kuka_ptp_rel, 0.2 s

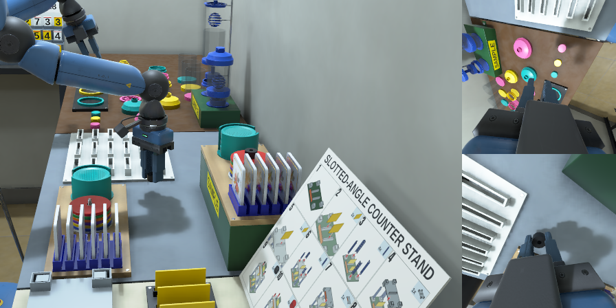R joints -3 23 55 0 -77 -38, 555 -189 39, 0 0 -100, 65 -76 0, 26. L joints 19 -13 126 -1 -90 -111, 407 332 211, 37 14 -92, -93 5 -36, 22. Torso joints 833. Base. Camera 463 -1539 630, 19 91 -37, 98 -19 5

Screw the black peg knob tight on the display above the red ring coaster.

R: PTP_REL {A1 3.14, A2 -5.42, A3 11.50, A4 0.02, A5 -5.99, A6 -18.24}
R: GRIP(0.0)
L: PTP_REL {A1 -0.05, A2 0.05, A3 -0.06, A4 -0.03, A5 -0.01, A6 0.04}
